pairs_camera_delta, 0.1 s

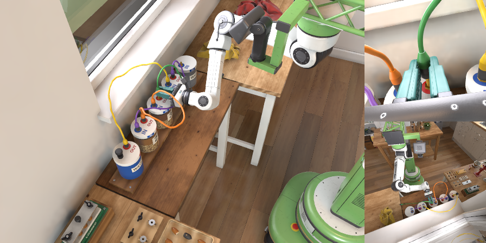R -99 -134 1443, -89 -22 39, 42 -73 54, 18. Base. Camera 2041, -5 -62 -78

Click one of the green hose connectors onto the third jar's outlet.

position x=+0 y=+5 z=+7 grip=-18 | base forward=+0 left=+0 turn_left=+0.0
